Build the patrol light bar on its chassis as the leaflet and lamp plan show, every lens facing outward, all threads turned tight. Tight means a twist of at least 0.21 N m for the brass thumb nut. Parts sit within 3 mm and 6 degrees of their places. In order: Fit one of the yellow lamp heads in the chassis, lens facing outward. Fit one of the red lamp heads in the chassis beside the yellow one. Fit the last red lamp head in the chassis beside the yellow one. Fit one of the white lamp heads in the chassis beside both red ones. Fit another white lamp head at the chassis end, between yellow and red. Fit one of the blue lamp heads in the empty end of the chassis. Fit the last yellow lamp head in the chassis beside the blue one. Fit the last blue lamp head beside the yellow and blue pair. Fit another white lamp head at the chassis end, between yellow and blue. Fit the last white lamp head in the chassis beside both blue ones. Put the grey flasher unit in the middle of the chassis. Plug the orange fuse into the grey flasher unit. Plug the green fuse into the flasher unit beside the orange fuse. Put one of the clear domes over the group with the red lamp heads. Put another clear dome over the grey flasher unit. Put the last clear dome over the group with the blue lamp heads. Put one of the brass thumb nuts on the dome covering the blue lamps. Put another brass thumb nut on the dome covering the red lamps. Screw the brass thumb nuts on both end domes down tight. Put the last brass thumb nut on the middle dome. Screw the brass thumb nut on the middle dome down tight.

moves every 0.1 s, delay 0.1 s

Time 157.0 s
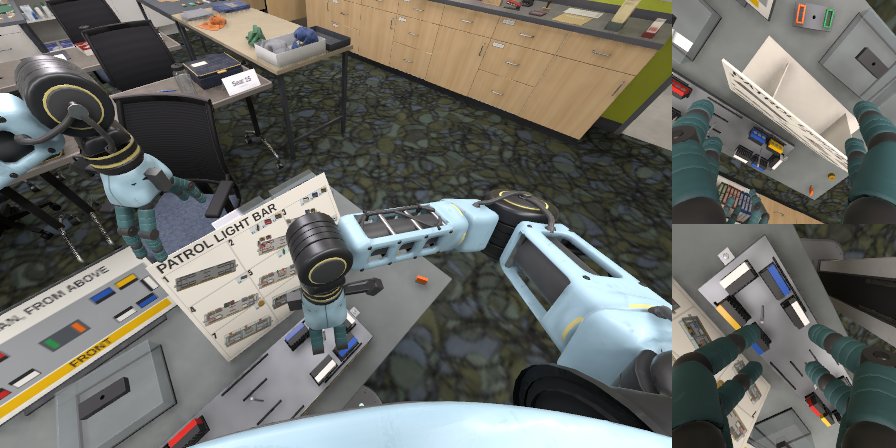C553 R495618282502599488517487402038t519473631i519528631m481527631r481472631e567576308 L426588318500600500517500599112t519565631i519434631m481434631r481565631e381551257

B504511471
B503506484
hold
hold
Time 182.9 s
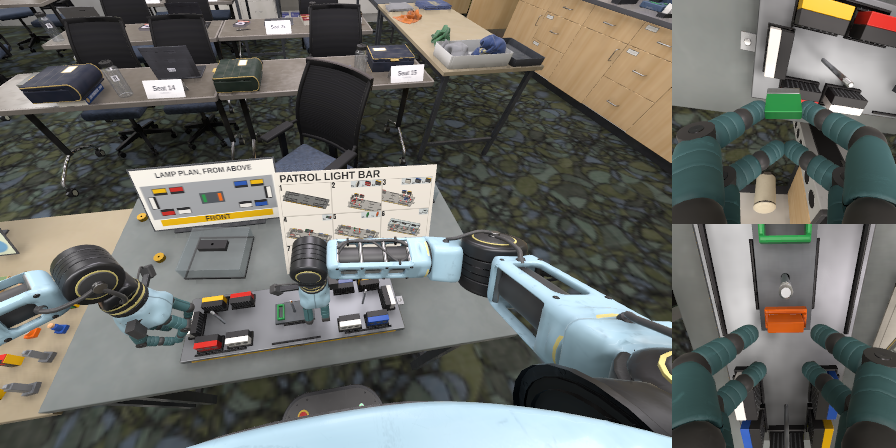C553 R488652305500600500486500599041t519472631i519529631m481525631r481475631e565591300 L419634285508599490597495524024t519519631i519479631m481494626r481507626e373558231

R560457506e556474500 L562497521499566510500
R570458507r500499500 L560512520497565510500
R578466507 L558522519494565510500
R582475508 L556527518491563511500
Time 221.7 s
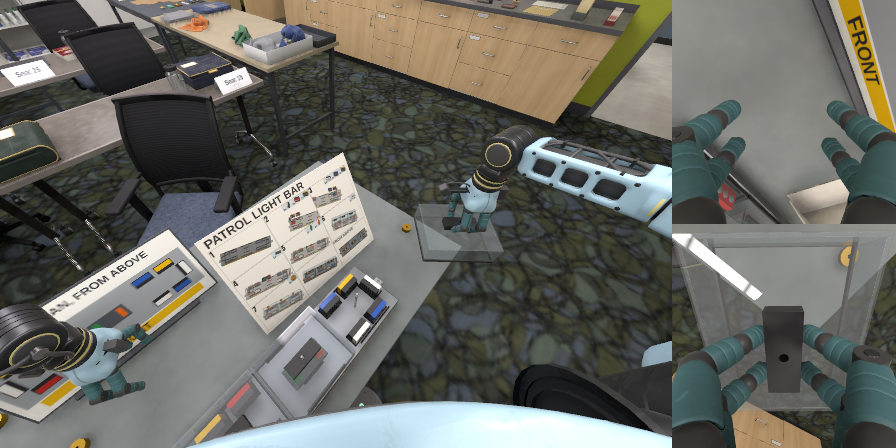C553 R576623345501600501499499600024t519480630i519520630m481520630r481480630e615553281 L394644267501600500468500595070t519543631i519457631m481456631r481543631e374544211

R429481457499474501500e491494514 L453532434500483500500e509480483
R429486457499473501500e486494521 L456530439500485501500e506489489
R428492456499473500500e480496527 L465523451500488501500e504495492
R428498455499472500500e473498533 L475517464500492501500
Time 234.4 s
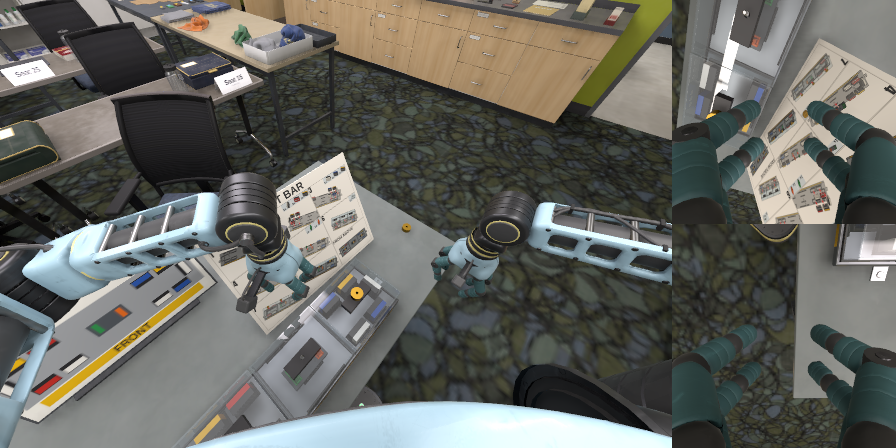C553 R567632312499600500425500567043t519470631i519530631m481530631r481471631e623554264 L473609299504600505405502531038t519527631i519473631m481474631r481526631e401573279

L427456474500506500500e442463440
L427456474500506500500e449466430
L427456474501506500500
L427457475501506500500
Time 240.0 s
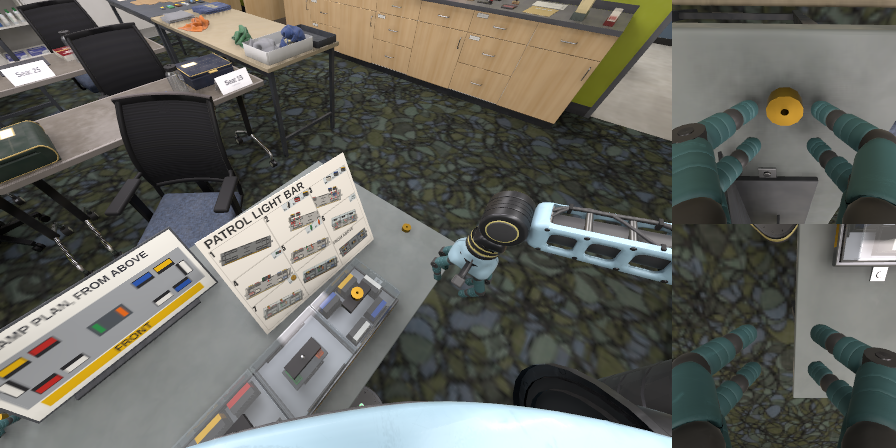C553 R568633312500600500425500567043t519470631i519530631m481530631r481471631e623554265 L322665250514598515426500567043t519530631i519471631m481471631r481529631e373564228

Lm500511500r500489500
Lt500495500i500505500m500505500r500495500
Lt500496499i500508498m500507498r500492498
Lt500490496i500516494m500514495r500486494
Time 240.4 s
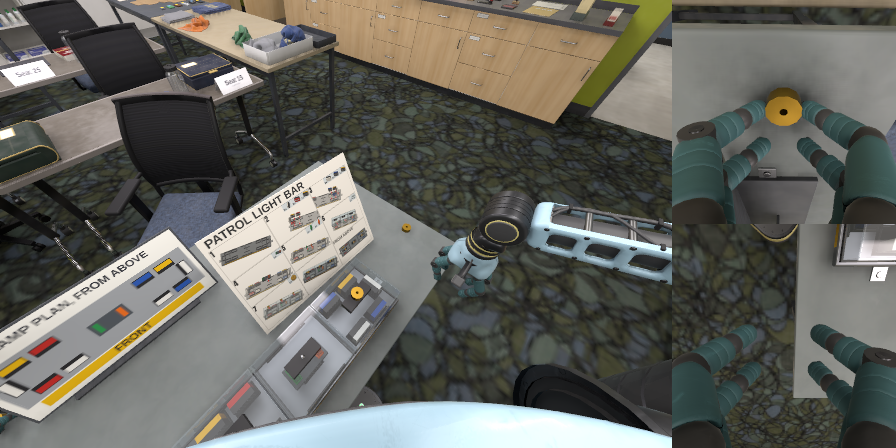C553 R568633312500600500425500567043t519470631i519530631m481530631r481471631e623554265 L322665250514598515426500567026t519520631i519479631m481481631r481519631e373564228

Lt500487495i500522491m500519492r500481492
hold
Lt500485495i500523491m500510496r500490496
hold
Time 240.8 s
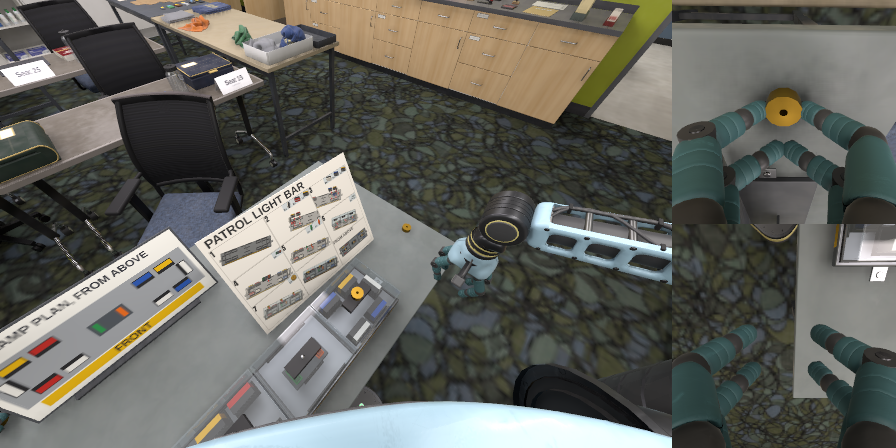C553 R568633312500600500425500567043t519470631i519530631m481530631r481471631e623554265 L322666250514598515425500567022t519519630i519480630m481494626r481506626e373564228

L501496500i500523491
L501488500
L501473499t500488496i500520492m500505498r500495498
L501455498t500493498i500514496m500498501r500502501
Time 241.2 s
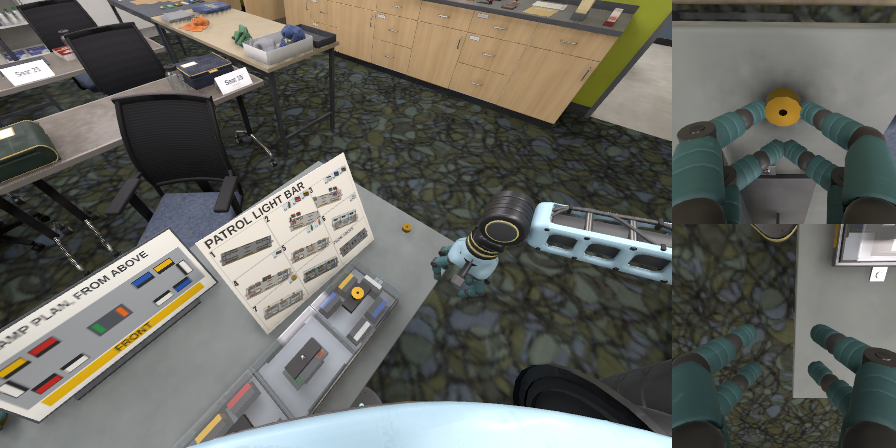C553 R568632312500600499425500567043t519470631i519530631m481530631r481471631e623554265 L323664250514598515426500567022t519518630i519480631m481494626r481506626e373563227

L502438499i500513496m500497501r500503501
L501425499t500492497i500515495m500501500r500500501
L501418499t500490497i500518494m500504499r500497499
L500414499t500488496i500520492m500506497r500494497
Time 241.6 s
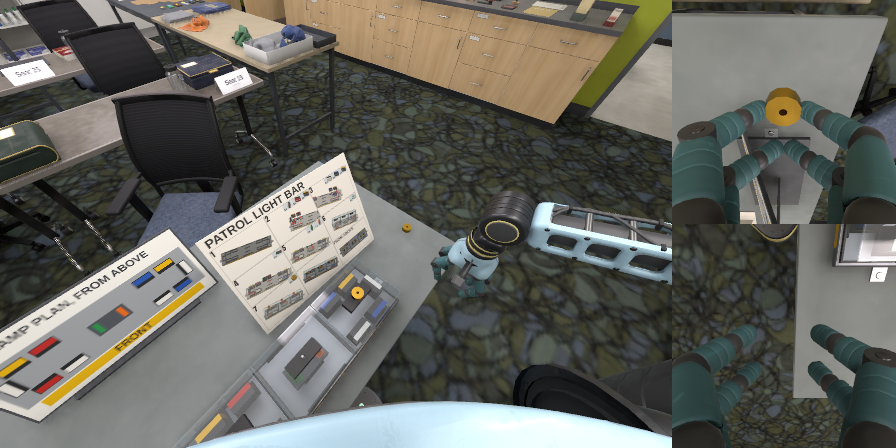C553 R568632312500600500425500567043t519470631i519530631m481530631r481471631e623554265 L323644251514598515426500567023t519519630i519480631m481493627r481508627e373552213

L503417501t500487495i500522491m500507496r500492496
L508424505t500485494i500524490m500508495r500491495
L519439512500499500500t500485495m500508496
L532458523500498500500t500486495r500492496
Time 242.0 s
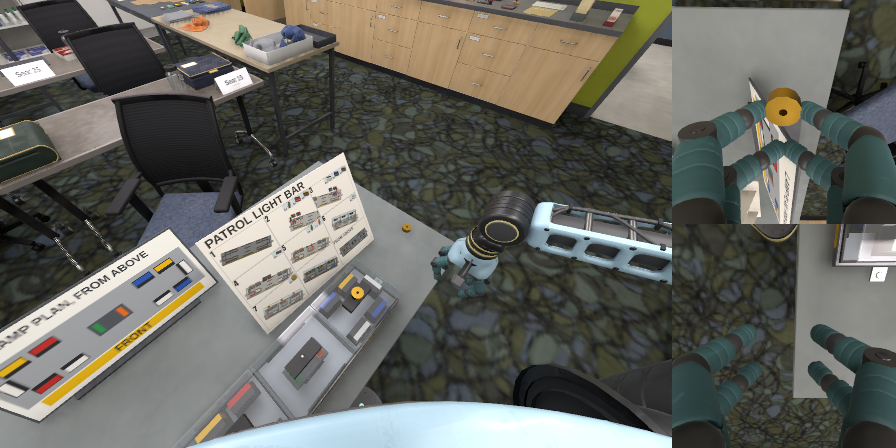C553 R568632313500600500425500567043t519470631i519530631m481530631r481471631e623554265 L324618252513598515425499567022t519518630i519480631m481494626r481506626e377544202

L546477534501497500500
L557492544501496500500
L564502549501496500500
L568507551501495500500
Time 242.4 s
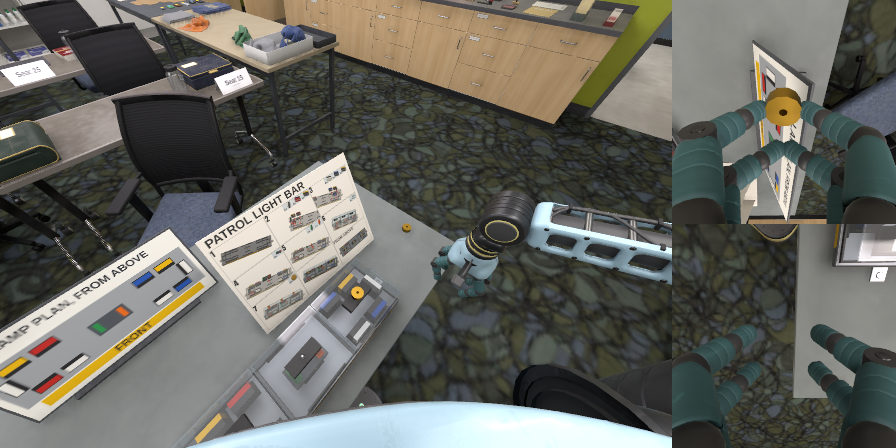C553 R568632313500600500425500567043t519470631i519530631m481530631r481471631e623554265 L338610263510598516423498564022t519518630i519480631m481494626r481506626e380539197

L569511551501495500500
L569515551501495500500
L568519551502496500500
L567523550502496500500e486517530
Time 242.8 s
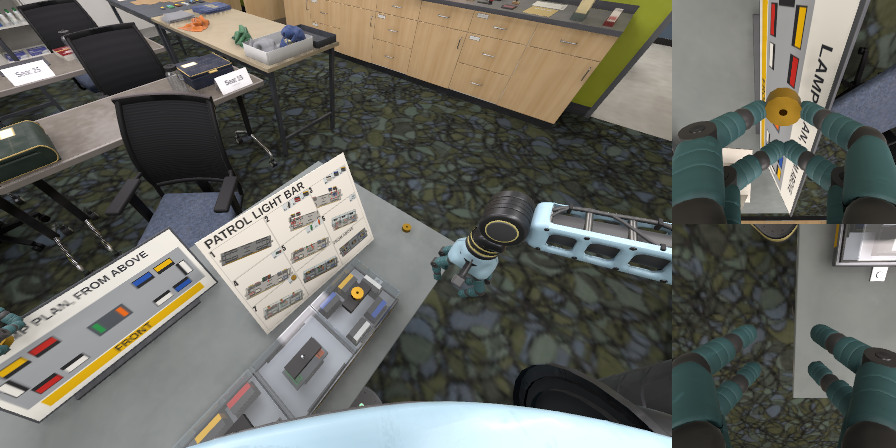C553 R568632312500600500425500567043t519470631i519530631m481530631r481471631e623554265 L360614280508598517420496559022t519518630i519480631m481494626r481506626e379538200

L566525550502496501500e485523538
L566527549502495501500e485530544
L563528546502495501500
L557529542
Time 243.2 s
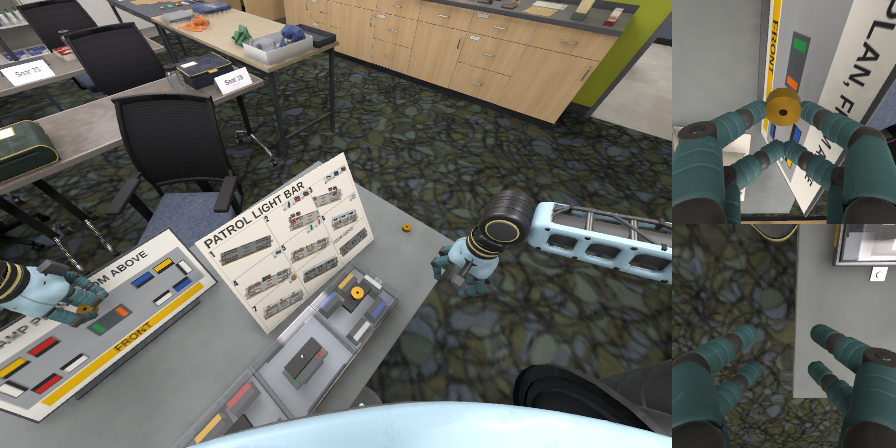C553 R568632312500600500425500567043t519470631i519530631m481530631r481471631e623554265 L381623297506598518417494555022t519518630i519480631m481494626r481506626e374545212

L547526534501497500500
L534522524501498500500
L522515514
hold
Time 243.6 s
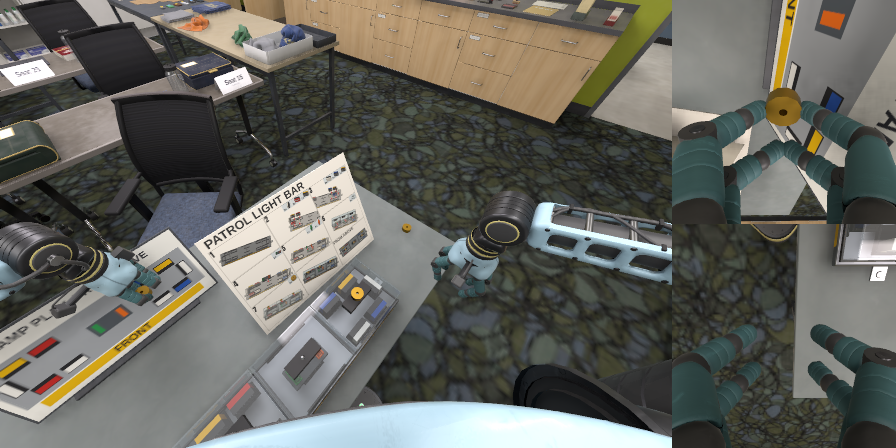C553 R568633312500600500425500567043t519470631i519530631m481530631r481471631e623554264 L395631308504598519415494552022t519518630i519480631m481494626r481506626e372555226

L505503501
hold
hold
hold
hold
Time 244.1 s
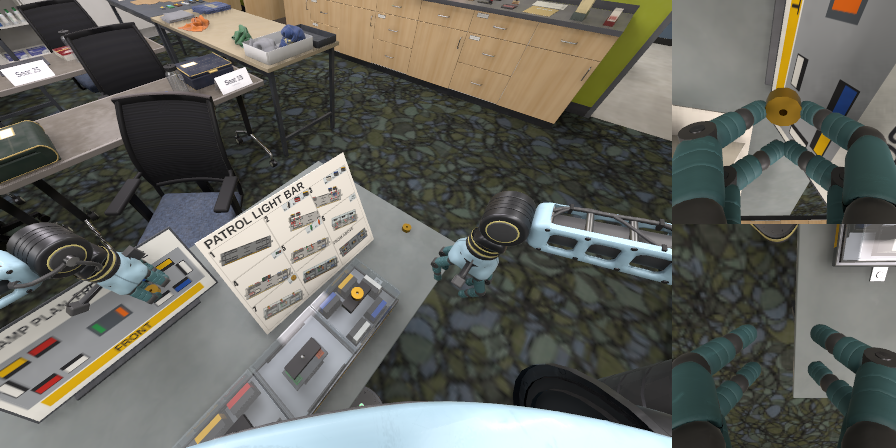C553 R568632312500600500425500567043t519470631i519530631m481530631r481471631e623554265 L397633309505598520415493552022t519518630i519480631m481494626r481506626e372557228

hold
L500499499
L499499499
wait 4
B498497506
B493492518
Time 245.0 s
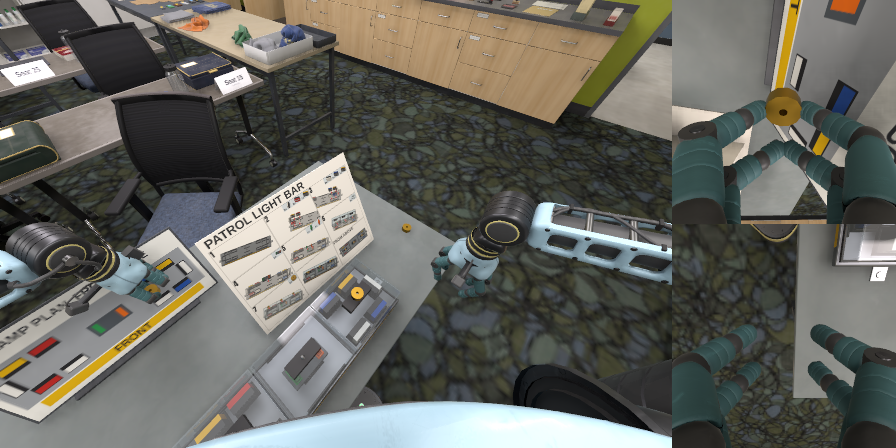C553 R568632312500600500425500567043t519470631i519530631m481530631r481471631e623554265 L397633309505598520415493552022t519518630i519480631m481494626r481506626e372557228

B488486531
B485480542
B481474552
B478470561
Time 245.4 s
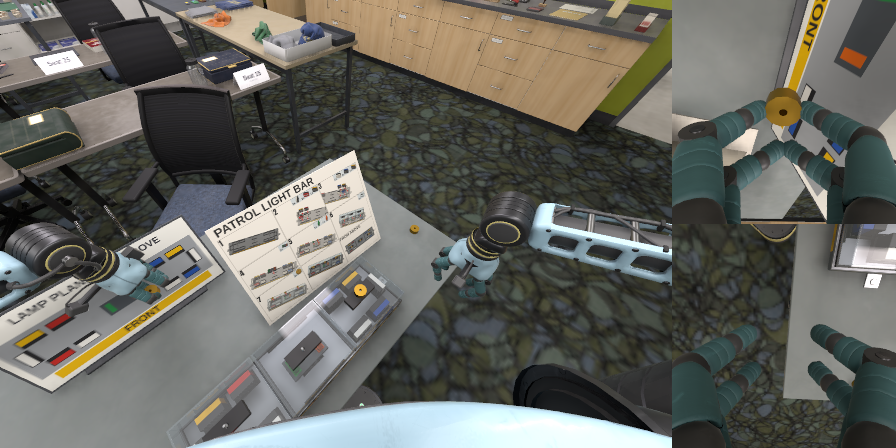C553 R568632312500600500425500567043t519470631i519530631m481530631r481471631e624554264 L397633309505598520415494552022t519518630i519480631m481494626r481506626e373556228

B476467568
B475465573
B474463576
B474463577
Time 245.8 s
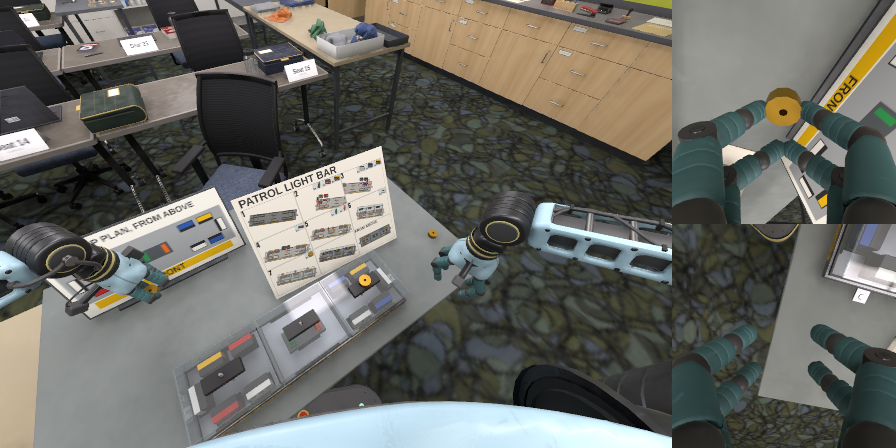C553 R568632312500600500425500567043t519470631i519530631m481530631r481471631e623554265 L397633309505598520415493552022t519518630i519480631m481494626r481506626e372557228

B474464574
B475466570
B477469564
B481473556
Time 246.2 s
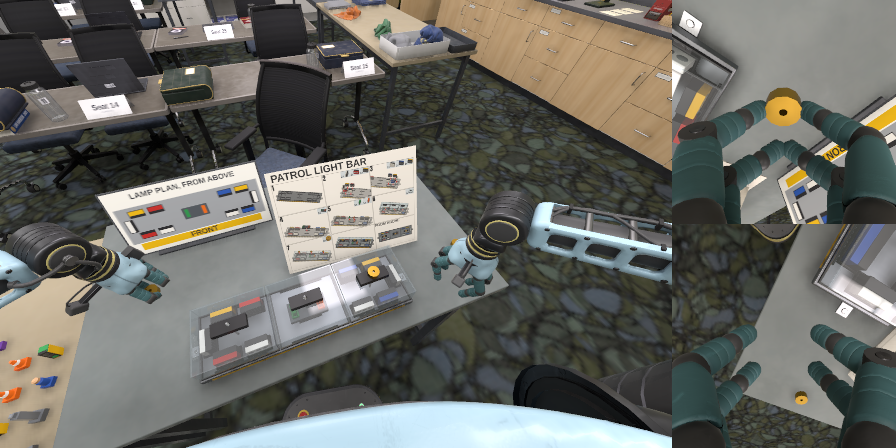C553 R568632312500600500425500567043t519470631i519530631m481530631r481471631e623554265 L397633310505598520415493552022t519518630i519480631m481494626r481506626e372557229

L500500500 B484478546
B488484534
B492490522
B496496510
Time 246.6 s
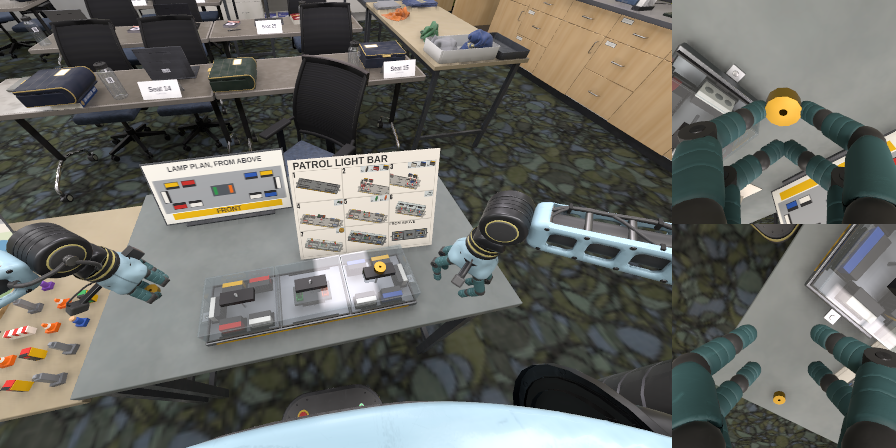C553 R567633313500600500425500567043t519470631i519530631m481530631r481471631e622554265 L397632310504598520415493552022t519518630i519480631m481494626r481506626e371557229

hold
hold
hold
hold
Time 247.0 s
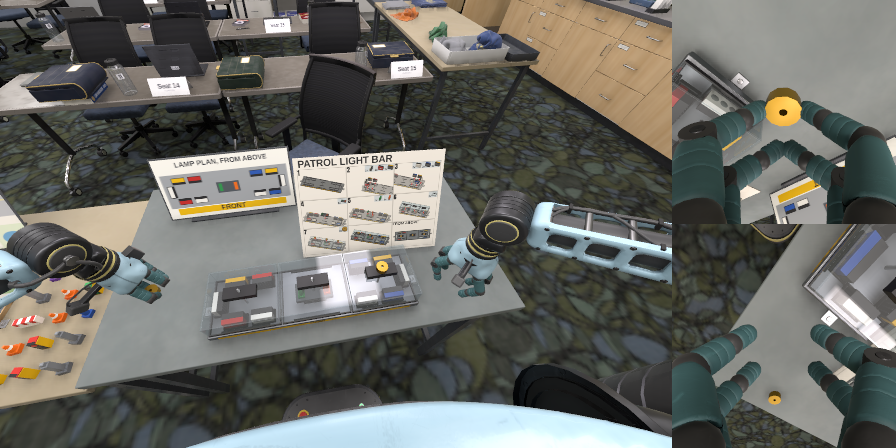C553 R568632312500600499425500567043t519470631i519530631m481530631r481471631e623554265 L397633309505598520415493552022t519518630i519480631m481494626r481506626e372557229

hold
R498500499500494500500t500499500i500502501m500501501r500498501 L509499499500498500500
R493500501500486500500 L519499501500495499500
R485500503500472500500 L538500504500491498500
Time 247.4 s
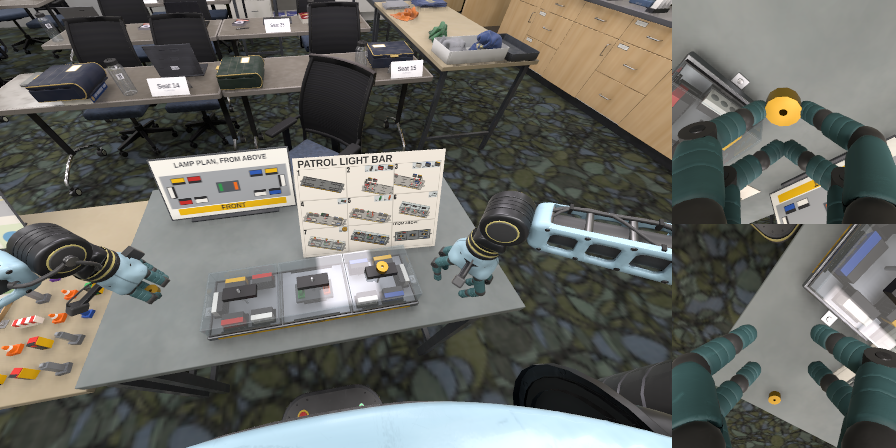C553 R567632312500600500425500566043t519470631i519530631m481530631r481470631e623554265 L397633309504598520415493552022t519518630i519480631m481494626r481506626e372557229

R478500505500458500500 L556500506499487498500
R472500506500446500500 L572499507499484497500
R468500507500438501500 L580499508499482497500
R466499507500434501500e483500534 L578501508500482496500
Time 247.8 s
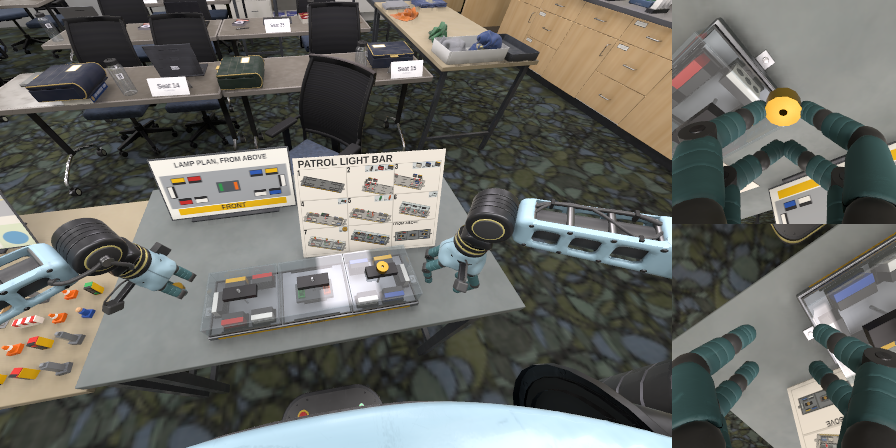C553 R561633314500600499404501530046t519470631i519532631m481531631r481469631e620555272 L413633311504598520408496540022t519518630i519480631m481494626r481506626e373562236

R464499508501433501500 L570504506500483496500
R463499508501433501500 L552506504500487497500
R462499508501432501500 L535507502500492498500
R461499507500432500500e473498535 L518505500500496499500
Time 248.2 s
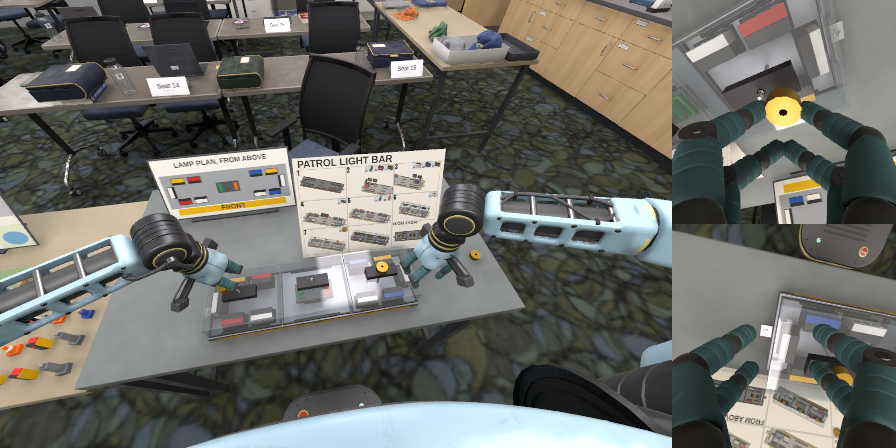C553 R549633317500600499411500455046t519469631i519532632m481531631r481469631e614555283 L437634314504598520402499522022t519518630i519480631m481494626r481506626e379572250

R460499508501432500500 Le504502507
R460499508501432500500
R461500508500433501500
R466502507500436501500
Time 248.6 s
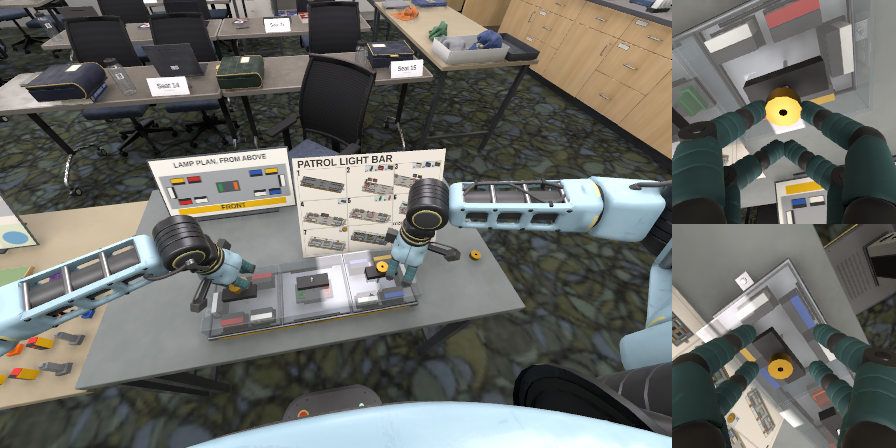C553 R536633320501600500468500405046t519469631i519532632m481531631r481469631e604555294 L441635314503598520402500518022t519518630i519480631m481494626r481506626e381574254

R472504505500442501500
R481504503501455501500
R489504502501468501500
R495503500501482501500
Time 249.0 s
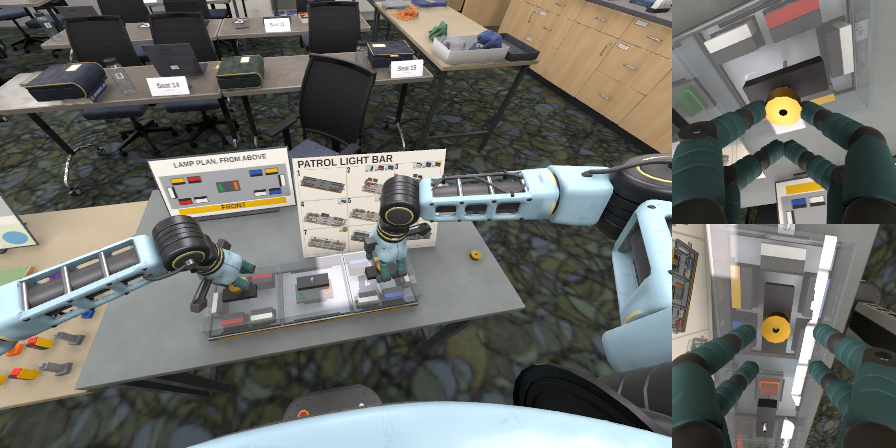C553 R526634322500600499535499406046t519469631i519532632m481531631r481469631e596555301 L441635314504598520402500518022t519518630i519480631m481494626r481506626e381573254

hold
hold
hold
hold
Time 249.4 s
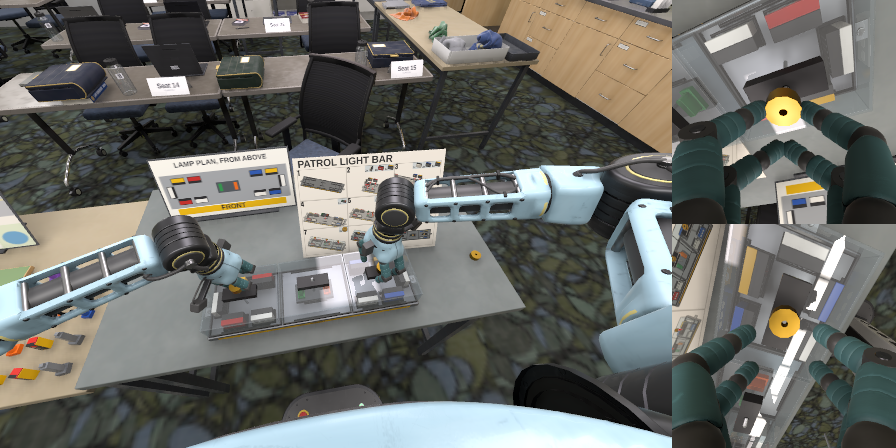C553 R525635322500600500549500413046t519469631i519532632m481531631r481469631e595556302 L441635314504598520402500518022t519518630i519480631m481494626r481506626e381573254

hold
hold
R501500499
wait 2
R501503499t500503499i500496499m500496499r500504499 L500501499
R501506499500500499500t500508498i500488497m500488497r500512497 L499503499500499500500
R501510498t500503499i500496499m500496499r500504499e495501503 L499506499
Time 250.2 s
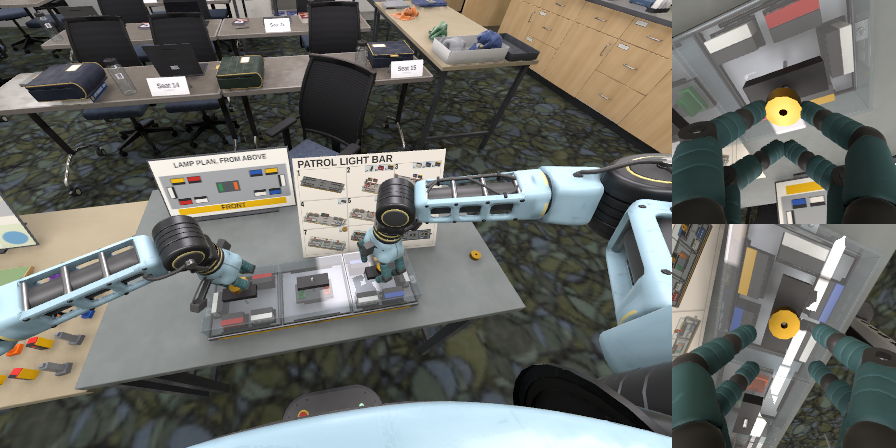C553 R525635322500600500549500413043t519471631i519530631m481529631r481470631e595556302 L441636314504598520402500518022t519518630i519480631m481494626r481506626e381573254

R501511498t500508498i500488497m500488497r500512497 L499507499
R500511498t500499501i500502501m500503501r500498501 L499508499
R500509499 L500508498
R501507499 L500507498
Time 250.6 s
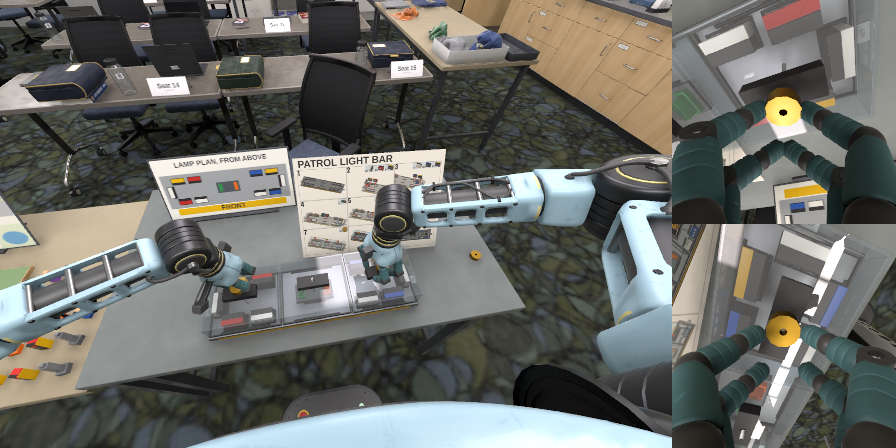C553 R525639322501600500549499413030t519476630i519522630m481522630r481478630e594557302 L441638314504598520402500517022t519518630i519480631m481494626r481506626e382574253

R501505499 L501505499
hold
hold
hold
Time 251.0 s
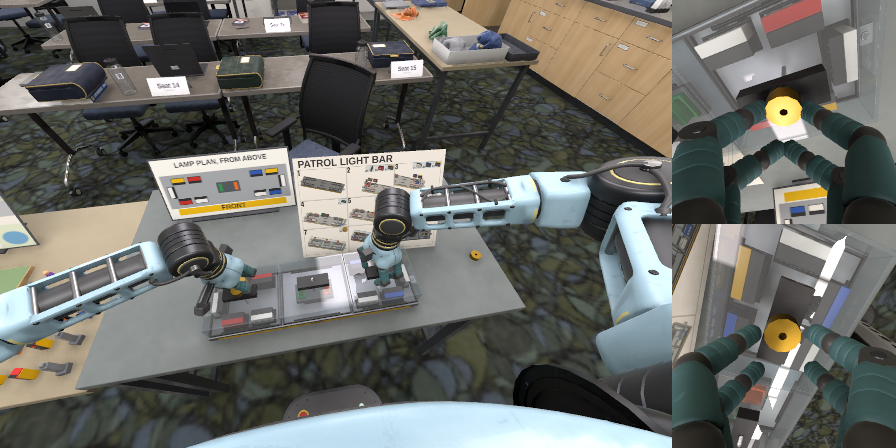C553 R525641322501600500549499413036t519474631i519526631m481526631r481474631e594558302 L441640314504598520402500518022t519518630i519480631m481494626r481506626e382575253

Rt500506500i500495500m500495500r500505500
R500500500500504501500t500512500i500489500m500489500r500511500
R499500503500525501500t500512500i500489500m500489500r500511500
R498500506500548500500t500501499i500495500m500494500r500505500
R500501509500565500500t500505497i500492497m500496498r500504498
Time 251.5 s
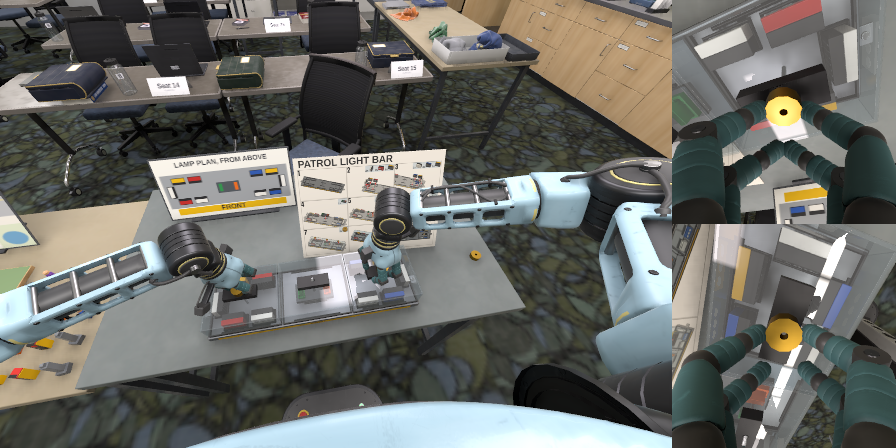C553 R525641323500600500543500409026t519480632i519522632m481518631r481482631e594558302 L441640314504598520402500518022t519518630i519480631m481494626r481506626e382575253

R501501510500573500500t500511495i500484493m500490495r500510495e497505501
R504500511500575500500t500515494i500480491m500485492r500515492e499504500
R505500510500576500500t500513495m500488494r500512494e501503499
R508499509500576500500t500515496i500479492m500492497r500509497e504504497
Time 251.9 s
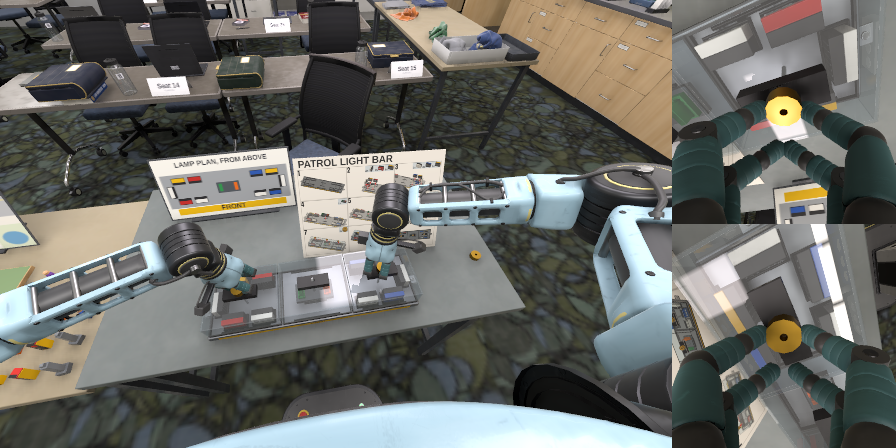C553 R525641326500600500467500406023t518481630i519520631m481509627r481492627e593560302 L441640314504598520402500518022t519518630i519480631m481494626r481506626e382575253

R510499507500576500500t500514496r500506498e505504496
R511499505500576500500
R512500502500576500500
R512500500500577500500
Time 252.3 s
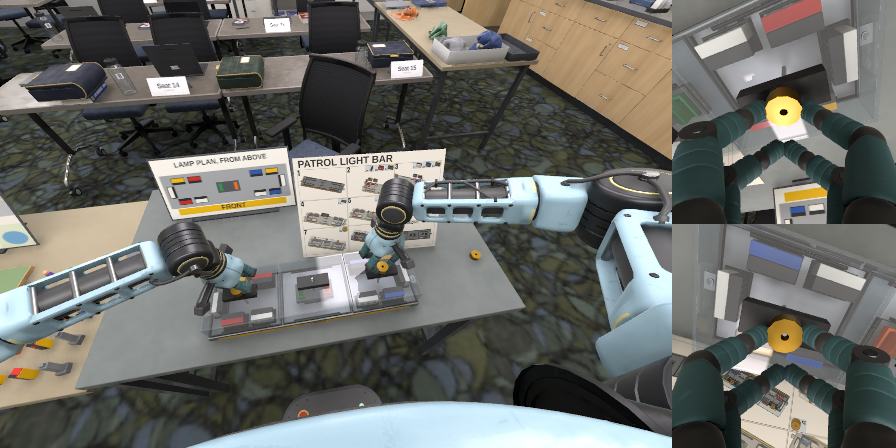C553 R528641329500600500406500465022t518482631i519520631m481506626r481494626e595561301 L441640314504598520402500518022t519519630i519480631m481494626r481506626e382575253

R512500498500577500500e508505493
R512500495500576500500e509501493
R511500493500576500500
R509500491500576500500
